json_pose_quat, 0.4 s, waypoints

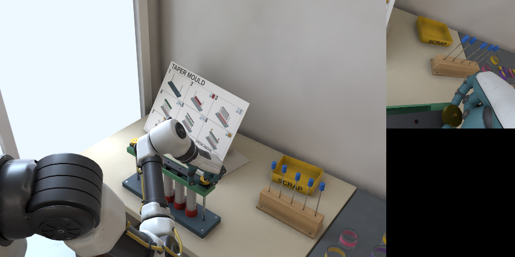R 428 -452 951, 1 0 -100, 16 -99 0, 17, tips 17 25 107, 17 68 108, 6 45 63, -10 42 56, -22 42 51. Base. Camera -426 -314 1729, 82 -10 -56, -11 -99 1
{"arm": {"position": [0.428, -0.452, 0.951], "rotation": [0.002, 0.997, 0.080, 0.004], "gripper": 0.017, "thumb": [0.017, 0.025, 0.107], "index": [0.017, 0.068, 0.108], "middle": [0.006, 0.045, 0.063], "ring": [-0.010, 0.042, 0.056], "little": [-0.022, 0.042, 0.051]}, "base": [0.000, 0.000, 0.000]}

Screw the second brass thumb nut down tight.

{"arm": {"position": [0.428, -0.451, 0.951], "rotation": [-0.001, 0.993, 0.114, -0.002], "gripper": 0.018, "thumb": [0.018, 0.024, 0.107], "index": [0.017, 0.069, 0.108], "middle": [0.006, 0.044, 0.069], "ring": [-0.010, 0.041, 0.060], "little": [-0.022, 0.041, 0.054]}}
